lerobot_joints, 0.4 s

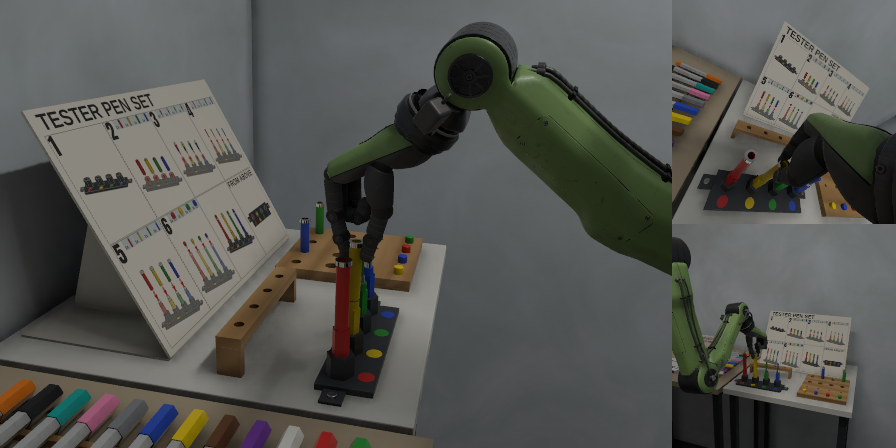R joints 0 11 129 -93 17, 448 -215 984, 2 -1 -100, 97 -24 2, 2, tips 14 35 126, 17 59 127, 7 44 72, -10 41 64. Torso joints 812. Camera 269 366 1208, 31 -90 -31, -94 -34 3
{"j1.pos": 0.4, "j2.pos": 10.5, "j3.pos": 129.3, "j4.pos": -92.9, "j5.pos": 17.1, "grip.pos": 2, "thumb_x.pos": 14.5, "thumb_y.pos": 34.8, "thumb_z.pos": 125.7, "index_x.pos": 16.6, "index_y.pos": 59.0, "index_z.pos": 127.0, "middle_x.pos": 6.8, "middle_y.pos": 44.4, "middle_z.pos": 72.5, "ring_x.pos": -9.8, "ring_y.pos": 41.5, "ring_z.pos": 64.4, "t1.pos": 811.8}

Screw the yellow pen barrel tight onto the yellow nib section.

{"j1.pos": 0.4, "j2.pos": 10.6, "j3.pos": 129.3, "j4.pos": -92.9, "j5.pos": 17.1, "grip.pos": 9, "thumb_x.pos": 15.1, "thumb_y.pos": 29.9, "thumb_z.pos": 125.4, "index_x.pos": 15.1, "index_y.pos": 63.0, "index_z.pos": 126.0, "middle_x.pos": 6.8, "middle_y.pos": 44.4, "middle_z.pos": 72.5, "ring_x.pos": -9.8, "ring_y.pos": 41.5, "ring_z.pos": 64.5, "t1.pos": 811.8}
